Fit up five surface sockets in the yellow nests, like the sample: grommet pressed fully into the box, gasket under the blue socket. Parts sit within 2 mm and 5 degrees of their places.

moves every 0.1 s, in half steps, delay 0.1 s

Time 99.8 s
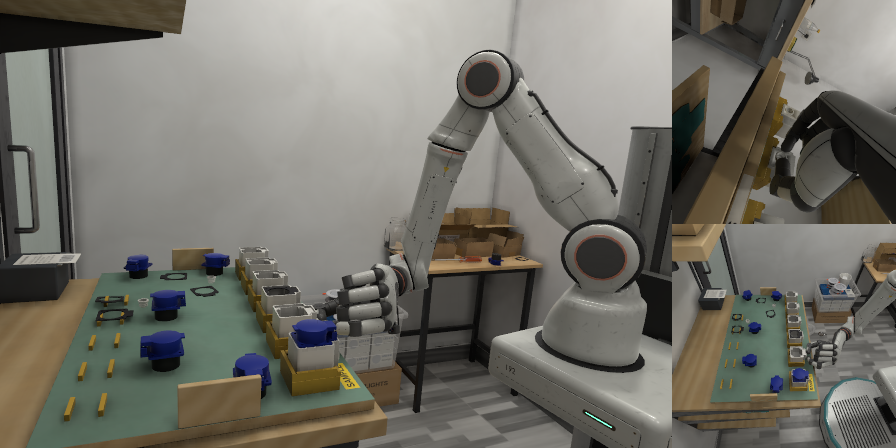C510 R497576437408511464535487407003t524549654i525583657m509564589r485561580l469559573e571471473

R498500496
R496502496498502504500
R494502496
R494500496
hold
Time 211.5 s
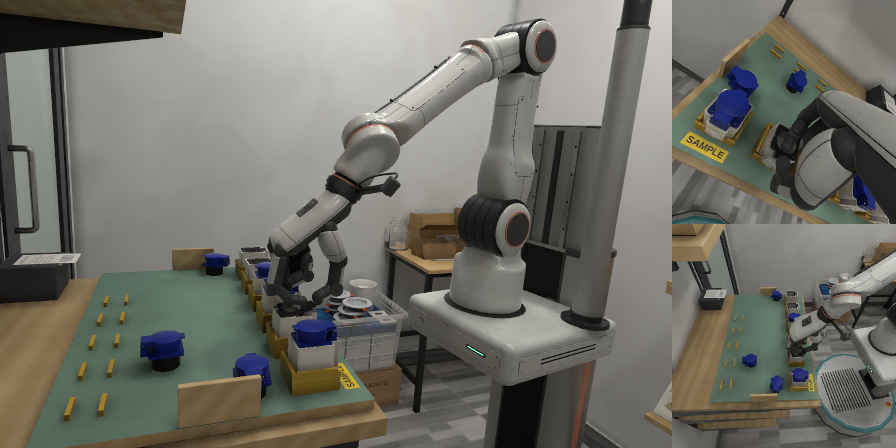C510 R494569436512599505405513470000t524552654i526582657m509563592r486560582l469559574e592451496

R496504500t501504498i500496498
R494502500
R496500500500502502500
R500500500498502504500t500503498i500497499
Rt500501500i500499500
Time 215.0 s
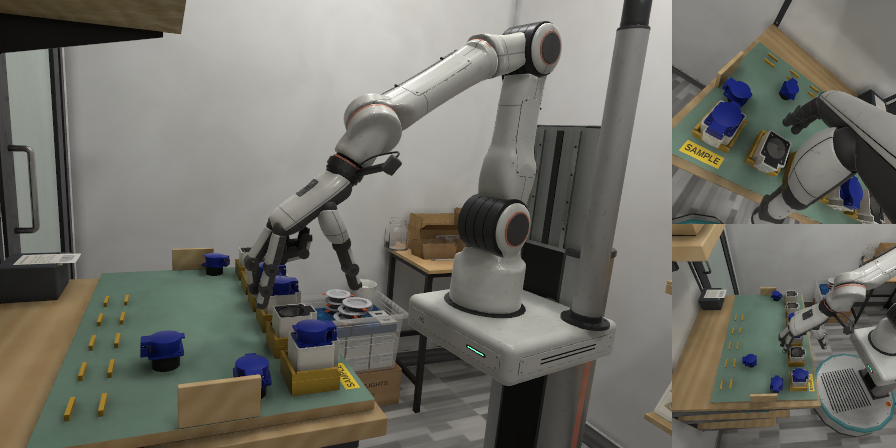C510 R493560436511599504405511471136t521485675i533648677m509646678r486557594l469556585e596452498

R496486492500502500500t500511501i500494501m500492500
R489466476500506502500t500516501i500489501m500488500
R476464445500516504500t500512501i500488500m500488500
R463478415500526506500i500490500m500488500
R455494393498532508500i500489500m500488500
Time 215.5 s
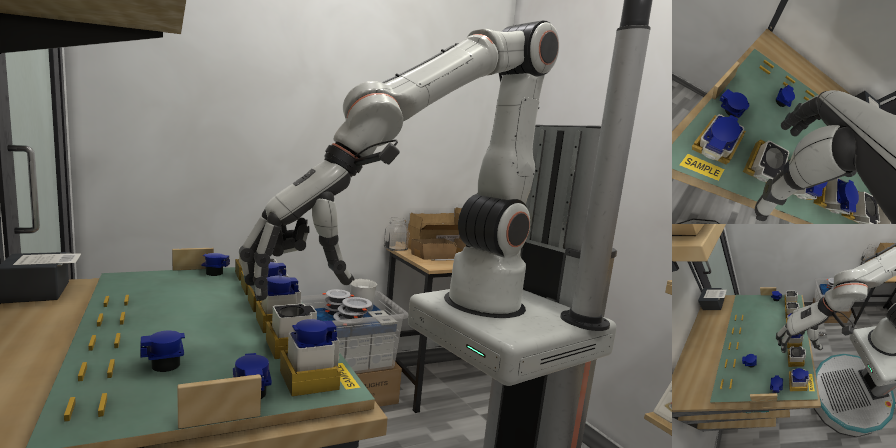C510 R490555430509600503403510477117t521498676i533636678m509636678r486557594l469556585e593451497

R452500383498536510500i500489500m500488500
R457512389498538510500t500502498i500490500m500488500
R463536409500536510500t500508499i500489500m500488500
R474554439500528510500t500510500i500489500m500488500
R487560470498516506500t500511500i500489500m500488500
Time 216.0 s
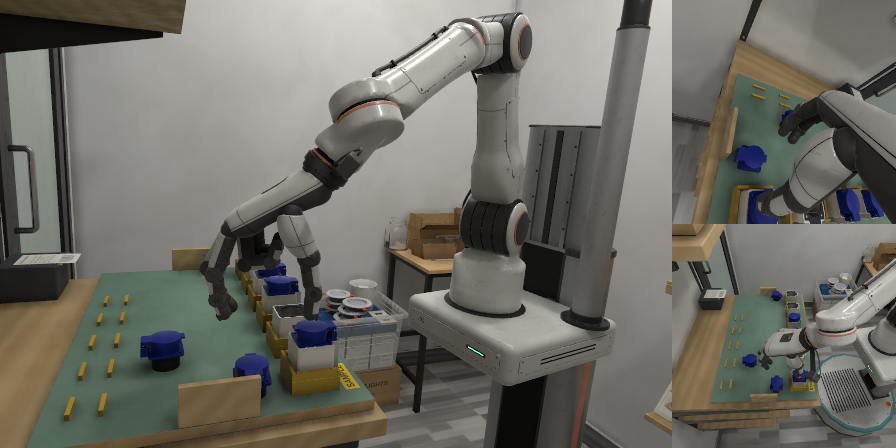C510 R478559400502600501401501513088t522506677i533617678m509615678r486557594l469556585e570455472

R498550492t500511500i500488500m500495500
R500524502t500510500i500495500m500495500
R502504504t500511500i500495500m500496500
Rt500511500m500497500
Rt500501500i500497500m500498500
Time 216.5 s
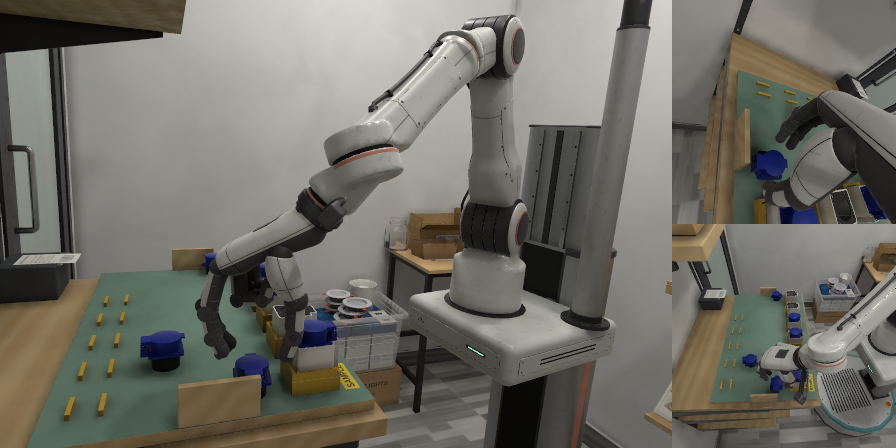C510 R477568397500600500402500517059t522523677i533604678m509603678r486557594l469556585e568457468

Rt500504499i500496499m500497499r500501497l501500497
Rt500504500i501500500m501500500r500501500l501500500
R500496504t500504500i500499500m500499500r500501500l501500500
Rt500501500i500502500m500502500r500500501l500500502
Rt500501500
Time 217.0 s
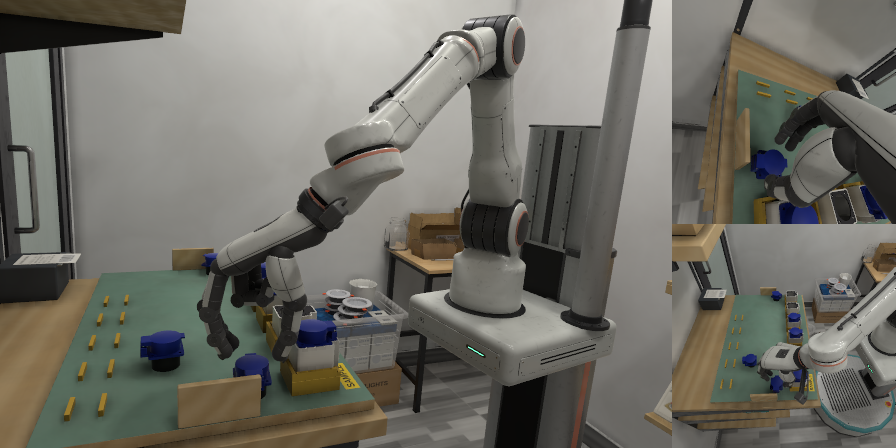C510 R477567397500600500402500517051t522529677i534602678m509602678r486557593l470556584e568457468

Rm500501500
hold
R502500504
R502518504
R500534502t500502500i500498500m500498500
R500532502t500505500i500496500m500495500
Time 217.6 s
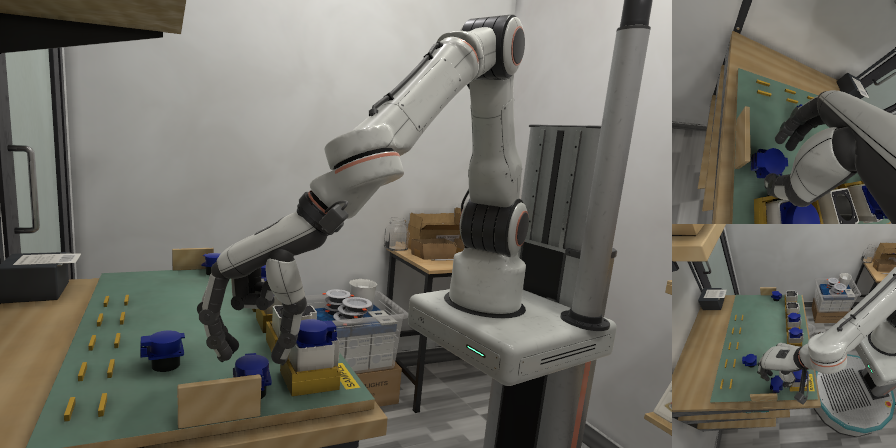C510 R477570398500600500402500517051t522530677i534603678m509603678r486557594l470556585e567457468

R500512502i500496500
Rt499504500i500496500m500495500
Rt499504500i500496500m500496500
Rt500499500i500496500m500495500
Rt500501500i500501500m500499500
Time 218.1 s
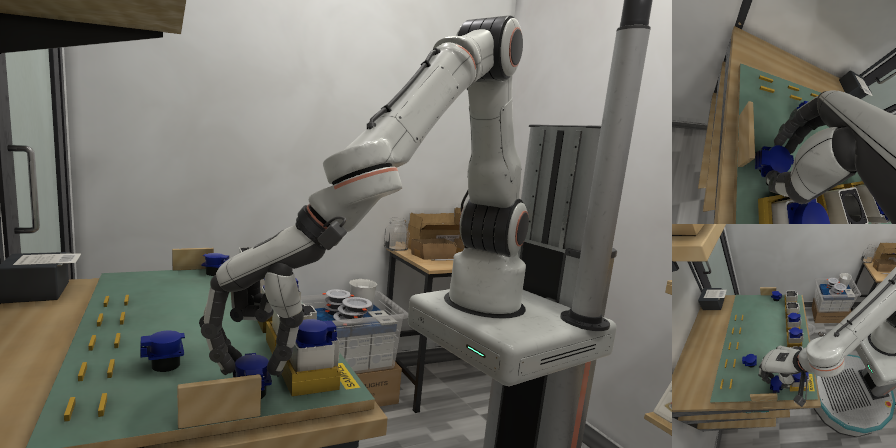C510 R477573397500600500402500517040t521535677i534596678m509596678r486557594l470556585e566458467

R502496502t501509498i500498499m500497499r500500499l501500498
R500476502t501519495i499493498m500494497r500500496l501500496
R500452502502498498500t502524494i499489498m499490496
R498434502508490488500t501521495r500500496l501501496
R496432502515480478500m499489496r500500496l501501496
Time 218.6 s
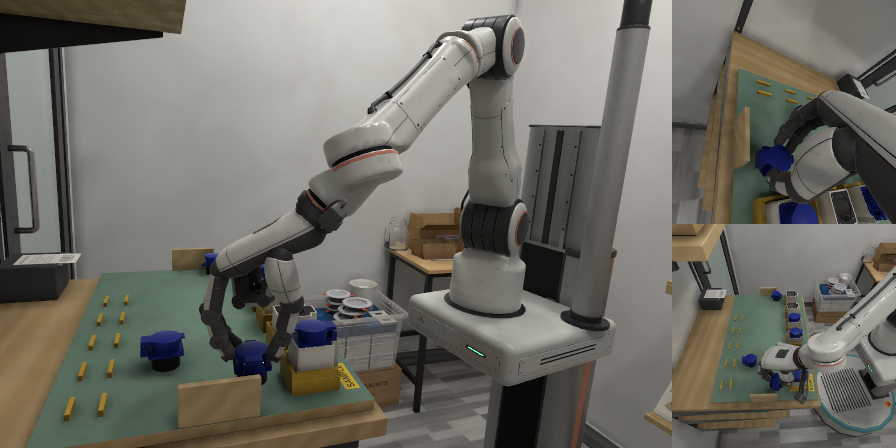C510 R477565398503600503401503515037t522538676i534596678m508596678r486557589l470556581e567457469

R494440504517470467500i498489497r500501496
R496454506515462464500r500501496l500501497
R498468512509458464500r500501496l500501497
R503474518503452464500
R505478526495448468500t502521495r500501496l500501497
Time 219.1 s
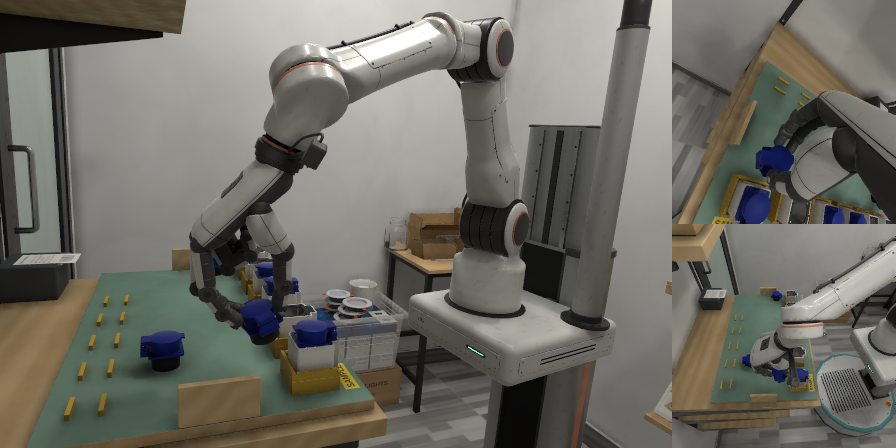C510 R478553401529593521407533482037t521537676i534596678m508596677r486558583l470558575e561459468

R509482534487444472500
R513486542483440478500
R515490548478440487500r499502499l500501499
R520494551472442495500
R522496555468444505500
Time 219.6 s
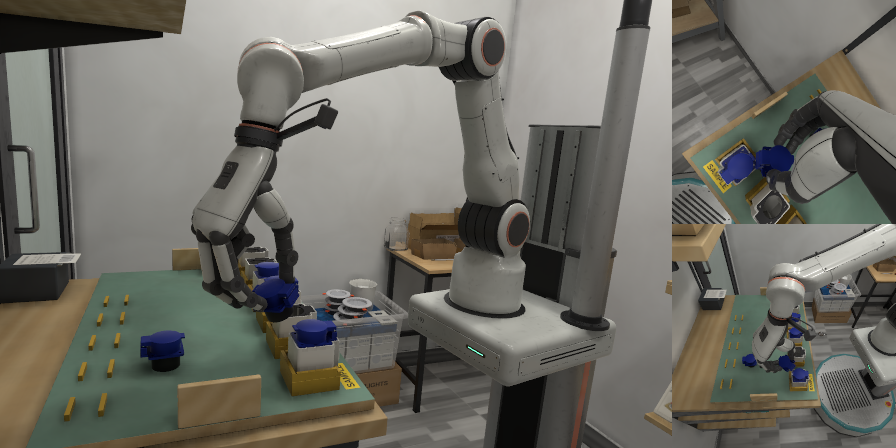C510 R481550410532591526435541436037t521537676i534596678m508596677r486559580l469560573e561457474

R522498555468448513500
R524498553471452519500
R524498553471456527500
R526498553473462531500
R528502557477468535500
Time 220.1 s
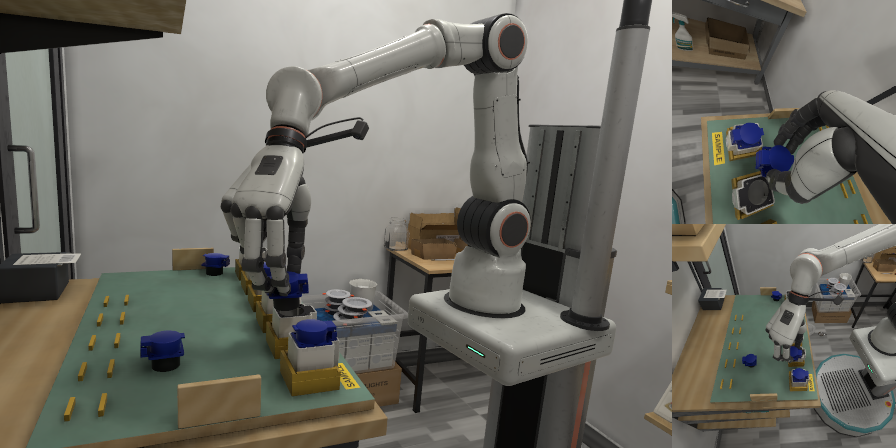C510 R485550423506599509469510405037t521537676i534596678m508596677r486560580l469560573e575452487

R528506555481470537500
R526516551485474536500
R519526541489482532500
R511522526495490520500
hold
